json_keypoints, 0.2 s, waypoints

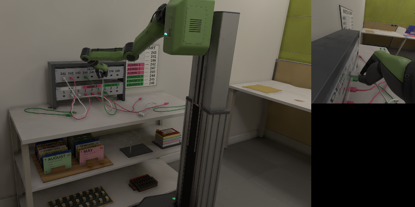R 332 -652 961, -1 -46 -89, -100 -7 5, 0, tips 15 35 125, 16 55 126, 7 43 74, -10 40 66. Base. Camera 590 1148 1352, -33 -90 -30, -94 33 7
{"arm": {"points": [332.8, -597.5, 1067.9, 341.5, -651.8, 960.8, 321.6, -653.1, 961.7], "thumb": [15.4, 35.4, 124.5], "index": [16.4, 55.3, 126.3], "middle": [6.5, 43.5, 74.1], "ring": [-9.8, 40.3, 65.7]}, "base": [0.0, 0.0, 0.000]}

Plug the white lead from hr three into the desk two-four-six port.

{"arm": {"points": [333.8, -600.5, 1068.5, 343.0, -654.8, 961.4, 322.5, -656.1, 962.3], "thumb": [16.4, 53.9, 117.7], "index": [19.6, 35.3, 117.9], "middle": [6.5, 43.5, 71.1], "ring": [-9.8, 40.3, 62.7]}, "base": [0.1, 0.0, 0.000]}
